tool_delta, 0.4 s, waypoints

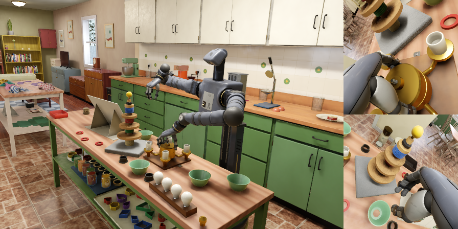R -117 342 1734, 0 100 0, -80 0 -60, 25, tips 15 27 125, 24 66 125, 6 67 125, -10 41 66, -22 39 59. L -3 581 1434, -1 100 1, 92 2 -40, 87, tips 15 4 124, 24 -98 125, 6 -99 125, -11 -43 56, -22 -42 51. Base. Camera 663, 1 26 97, 100 -3 0

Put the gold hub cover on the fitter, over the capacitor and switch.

R499500500500500500499t500500500i500500500m500500500r500500500l501500499 L499500499499499500507t500504500i500496500m500496500r501501501l501501501
